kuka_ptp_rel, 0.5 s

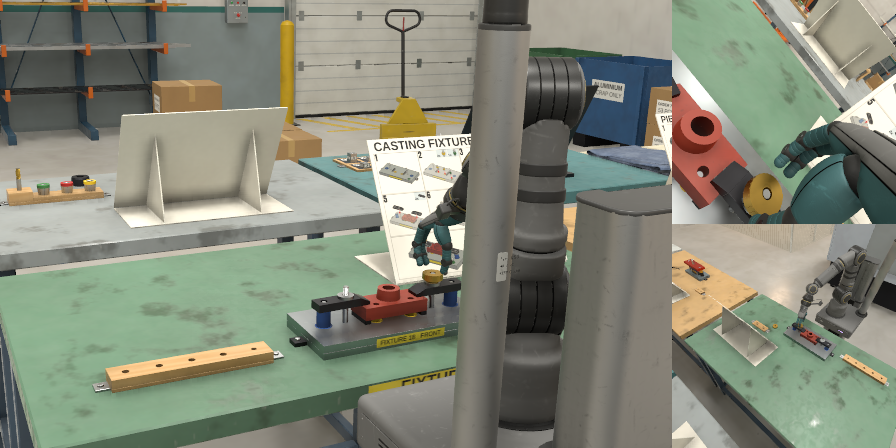R joints 23 -7 0 133 38 28 -59, 410 -85 107, -2 0 -100, 99 10 -2, 44, tips 12 11 104, 20 68 105, 6 68 105. Torso joints 524. Base. Camera -764 694 578, 86 -43 -28, -44 -90 2

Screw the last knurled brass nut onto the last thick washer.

PTP_REL {A1 -0.85, A2 2.14, A3 -2.64, A4 -2.47, A5 2.06, A6 5.67, A7 -8.79}
GRIP(44.1)
